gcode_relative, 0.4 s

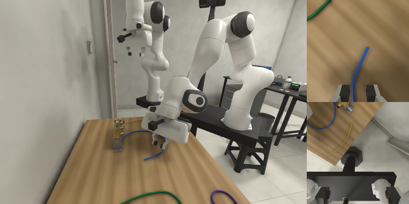R 512 -130 371, 0 0 -100, 0 -100 0, 80. L 681 183 43, 50 5 -87, 8 -100 -2, 24. Camera 1062 452 393, -73 -59 -35, -64 77 4

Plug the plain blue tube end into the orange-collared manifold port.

T2 G91 G1 X27.2 Y7.9 Z-3.0 A-0.3 B0.0 C-18.3 S23.5
